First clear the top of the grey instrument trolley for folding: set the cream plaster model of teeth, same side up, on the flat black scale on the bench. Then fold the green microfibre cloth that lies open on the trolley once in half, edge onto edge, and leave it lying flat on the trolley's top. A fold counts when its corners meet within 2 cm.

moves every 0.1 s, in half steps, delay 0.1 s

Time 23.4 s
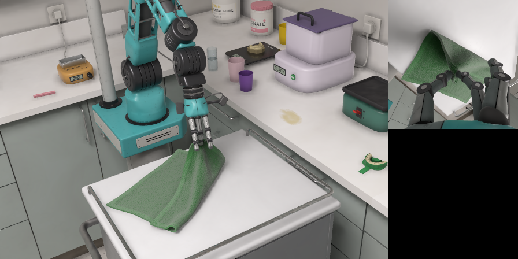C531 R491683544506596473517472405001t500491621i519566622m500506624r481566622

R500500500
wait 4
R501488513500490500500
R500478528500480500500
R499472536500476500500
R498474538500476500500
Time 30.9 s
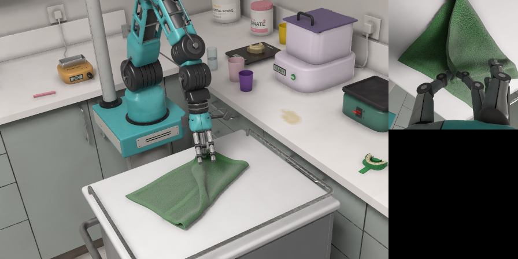C531 R492701550505596473516472405001t500491621i519566622m500506624r481566622

R493524506
hold
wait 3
Rt500517491i500502499m500470480r500502499
Rt500502497i500509495m500489492r500510495
Rt500484501i500518489m500514499r500513492
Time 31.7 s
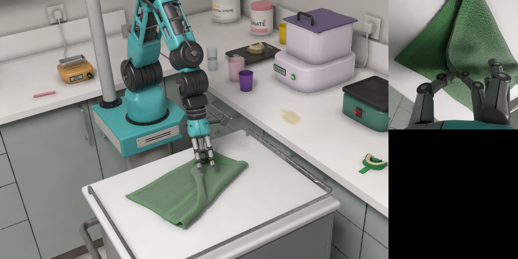C531 R491704551505596473518472406002t500490621i519568620m500507624r481569621

Rt500479501i500515491m500523499r500516489
Rt500477501i500510493m500526500r500512491
Rt500486500i500506495m500515500r500509493
Rt500494500m500506500
Rm500501500
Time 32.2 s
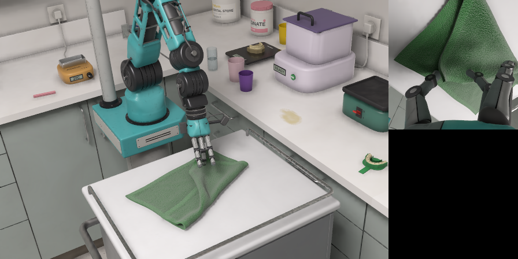C531 R491704551505596473518472406047t500469622i519584611m500530623r481586609

Rm500499500
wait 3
R499486502
R497462503
R492446493501492503500
R484446475503480503500
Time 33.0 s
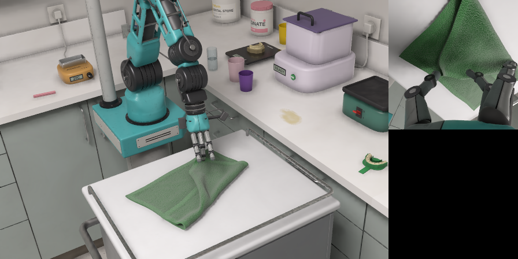C531 R490697551505596473521473406047t500469622i519585610m500530623r481587608

R476460450504464506500
R469478424507448509500
R464492409508440512500
R464498405508438512500
R466504405508436512500
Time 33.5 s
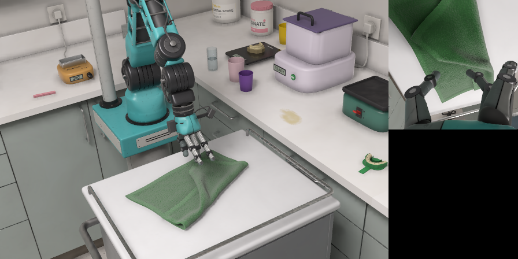C531 R482691531508598483563482424047t500469622i519585610m500530623r481587608

R465508407509434510500
R463514407507436509500
R462520408506436511500
R463522411506436511500
R465524414506438511500
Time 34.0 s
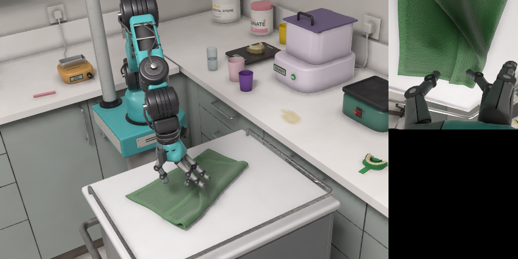C531 R472695507505600495596494473047t500469622i519585610m500530623r481587608

R470522427505448508500
R480516445503460508500
R486510465502476505500
R495504485501490503500
hold
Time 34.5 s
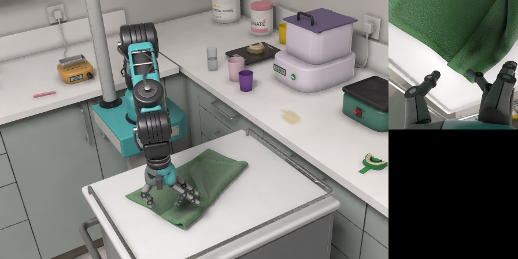C531 R467698494500600500600500504047t500469622i519585610m500530623r481587608

R502500501
hold
R502510501500498500500
R506526502
R507536503500498500500
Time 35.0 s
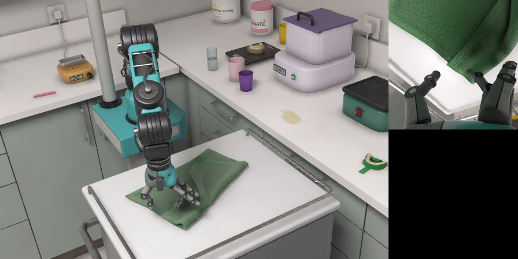C531 R467700494500600500600500504047t500469622i519585610m500530623r481587608

R506536502
R502526501
R500512500
hold
hold
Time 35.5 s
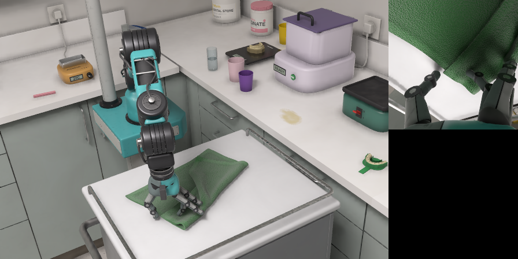C531 R468706494500600500600500505046t500469622i519585610m500529623r481587608

Rt500503500m500497500
Rt500505500m500495500
hold
Rt500505500m500495500
Rt500505500m500495500
Rt500505500m500495500
Rt500505500m500495500
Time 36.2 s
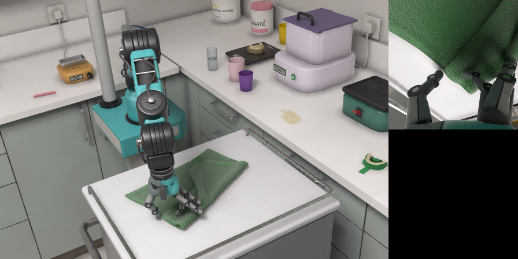C531 R468706494500600500600500505033t500475622i519585610m500523623r481587608

Rt500505500m500495500
Rt500505500m500495500
Rt500505500m500495500
Rt500505500m500495500
Rt500505500m500495500
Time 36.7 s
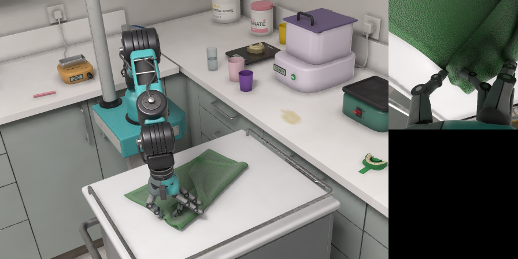C531 R468706494500600500600500505022t500481622i519585610m500518623r481587608

Rt500505500m500495500
Rt500505500m500495500
Rt500505500m500495500
Rt500505500m500494500
Rt500505500m500494500
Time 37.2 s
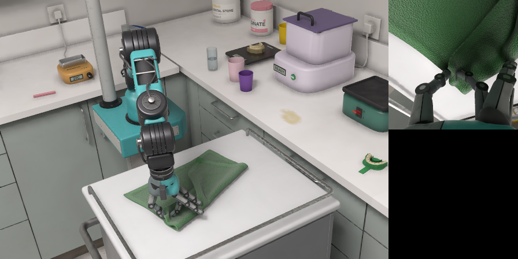C531 R468706494500600500600500505009t500488622i519585610m500512623r481587608

Rt500505500m500494500
R500502500t500506499m500493499
Rt500506499m500492499
Rt500504499m500496498
Rt500511495i500499500m500483492r500498501
Rt500519490i500497502m500472483r500496504
Rt500524486i500495504m500465476r500495504
Ri500495504r500495504
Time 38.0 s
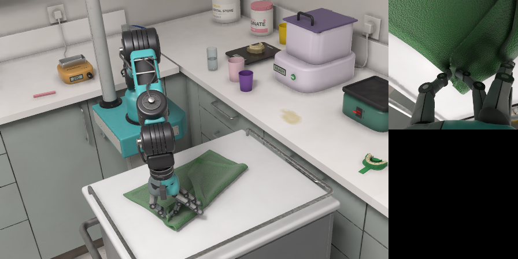C531 R468706494500600500600500505002t500491622i519581613m500508624r481584610

Ri500497502r500495504
Ri500498502r500495504
Rr500494504
Ri500499500r500494504
Rr500494504
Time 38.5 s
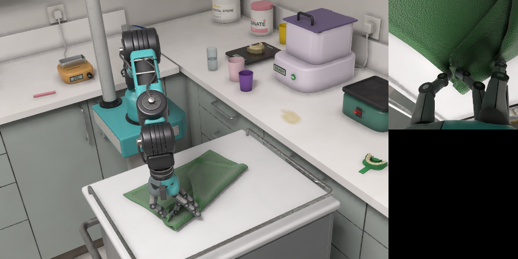C531 R468706494500600500600500505002t500492622i519575617m500508624r481577616

Ri500497502r500494503
Ri500495503r500496502
R499490504499502497500
R495470513500506494500i500498501r500497502
R492452521500512489500i500498501
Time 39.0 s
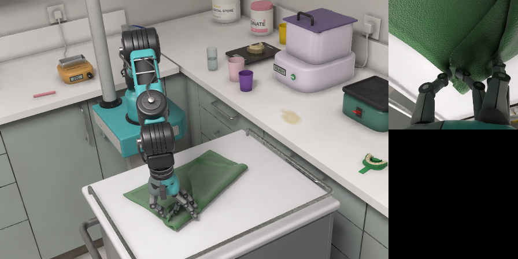C531 R468705495501600500600499504002t500492622i519571620m500508624r481570620

R490438526499516487500i500498501
R488432532499518485500r500500499
R483434539500520483500r500501499
R477440543500522483500i500499500r500500499
R471446549498524482500r500498501
